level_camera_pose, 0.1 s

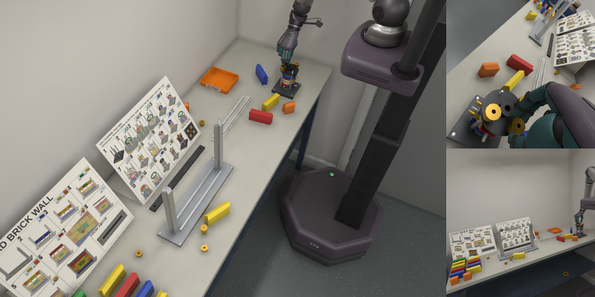R 304 1106 1489, 0 100 0, -52 0 -86, 20, tips 15 30 124, 24 64 125, 6 65 125, -10 40 66, -21 39 59. Base. Camera 1258, 0 76 65, 100 0 0
R576776622500600500448500414020t500500500i500500500m500500500r500500500l500500500 B500500500

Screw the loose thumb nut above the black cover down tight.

R576777622500600500447500415003t501513496i499494498m499491497r500500497l500500498
